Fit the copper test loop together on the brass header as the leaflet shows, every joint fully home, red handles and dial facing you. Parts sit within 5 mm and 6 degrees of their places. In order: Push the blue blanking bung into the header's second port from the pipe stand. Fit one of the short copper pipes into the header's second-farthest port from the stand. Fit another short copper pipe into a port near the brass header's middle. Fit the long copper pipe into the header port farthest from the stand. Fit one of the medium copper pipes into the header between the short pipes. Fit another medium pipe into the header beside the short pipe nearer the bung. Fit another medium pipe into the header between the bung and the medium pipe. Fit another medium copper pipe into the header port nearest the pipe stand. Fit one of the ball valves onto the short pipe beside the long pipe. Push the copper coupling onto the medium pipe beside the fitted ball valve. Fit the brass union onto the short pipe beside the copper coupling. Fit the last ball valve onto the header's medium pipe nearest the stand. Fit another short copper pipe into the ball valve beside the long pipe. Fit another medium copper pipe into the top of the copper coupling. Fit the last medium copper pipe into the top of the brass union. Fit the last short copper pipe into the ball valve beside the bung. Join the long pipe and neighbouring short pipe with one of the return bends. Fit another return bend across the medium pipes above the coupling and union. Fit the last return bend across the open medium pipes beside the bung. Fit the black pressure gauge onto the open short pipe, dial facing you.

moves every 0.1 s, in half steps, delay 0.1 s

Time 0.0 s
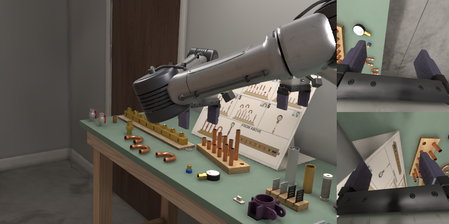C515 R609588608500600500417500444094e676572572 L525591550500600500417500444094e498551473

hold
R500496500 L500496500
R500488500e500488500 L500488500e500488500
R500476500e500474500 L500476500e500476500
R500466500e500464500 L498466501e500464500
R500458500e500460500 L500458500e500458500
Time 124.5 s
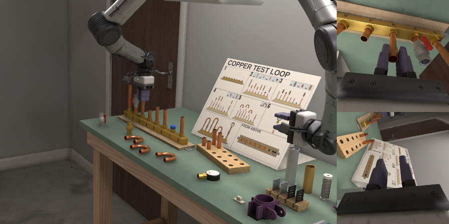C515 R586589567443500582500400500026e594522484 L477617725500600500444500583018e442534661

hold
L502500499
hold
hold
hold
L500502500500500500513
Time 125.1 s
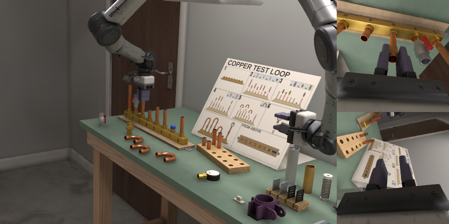C515 R586589566443500582500400500026e594522484 L477617725500600500444500583018e442534661

hold
hold
hold
hold
hold
L500494500
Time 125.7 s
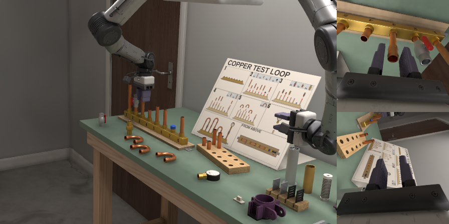C515 R586589566443500582500400500026e594522484 L477617725500600500444500583031e442534661

L499480498
L497466495
L495460487500504500500
L490466471500508500506
L480484447500512500500e481480448
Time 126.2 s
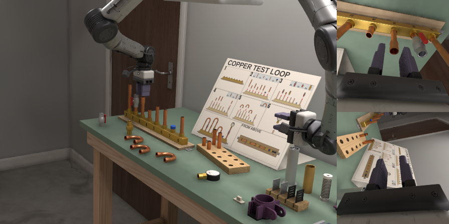C515 R586589567443500582500400500026e594522484 L476609722500600500446500584031e438530657

L474504429500518500500e491488426
L472520417500520500500
L472532417500520500500
L472542421500520500500
L478552432500520500500
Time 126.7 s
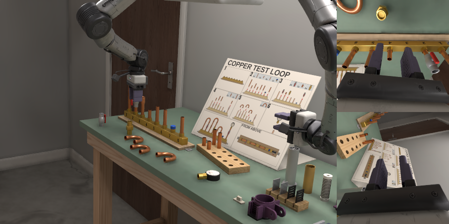C515 R586589566443500582500400500026e594522484 L468615701500600500463500593037e435525640

L482556450500516500500
L489552469500510500500
L496540486
L500526496500502500500e505510509
L500512500
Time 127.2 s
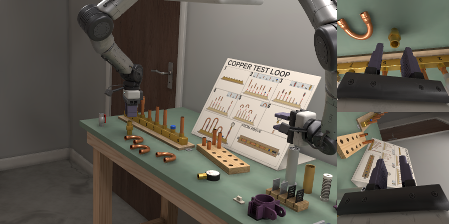C515 R586588566443500582500400500026e594522484 L466627693500600500471500596037e437528637

hold
hold
L497510502500490500500
L493522504500480500500
L498532504500482500500
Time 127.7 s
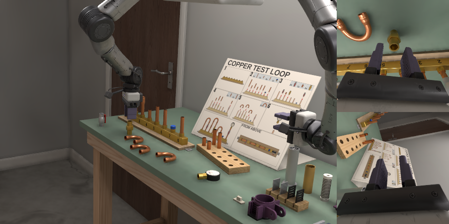C515 R586589566443500582500400500026e594522484 L465630693500600500464500593037e439530637

L499534503500488500500
L500528500
L500520500
L500512500
hold
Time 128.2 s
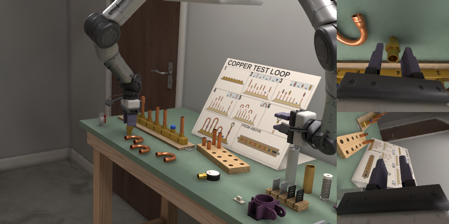C515 R586588566443500582500400500026e594522484 L465636694500600500459500591037e443534638

hold
L500500500500500500463
hold
hold
hold
hold
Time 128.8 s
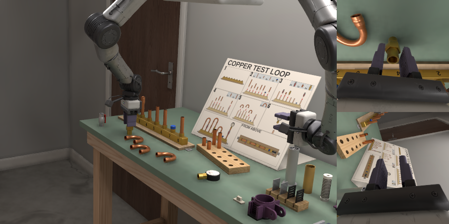C515 R586589566443500582500400500026e594522484 L465636694500600500459500591022e443534638

hold
L500496500
L501482502
L506464506500502500500
L521448520500512500500e477478511
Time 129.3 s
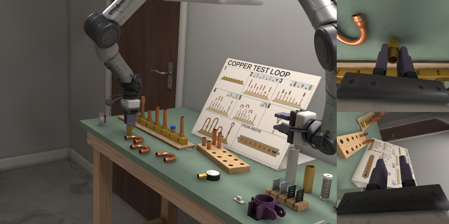C515 R586588566443500582500400500026e594522484 L465634694500600500459500591021e442532637

L535436535500520500500
L544430544500526500500
L550430545500528500500
L551432547498528501500
L549438548499526498500e484488560
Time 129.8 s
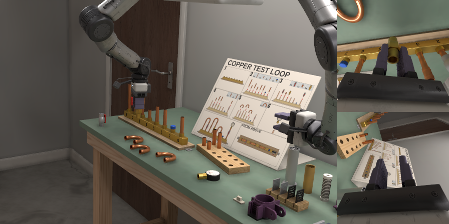C515 R586589566443500582500400500026e594522484 L476616704500600500480500598021e436528647

L542454540499520498500e492492553
L533470532500512500500e500500539
L521492520
L511508510
hold
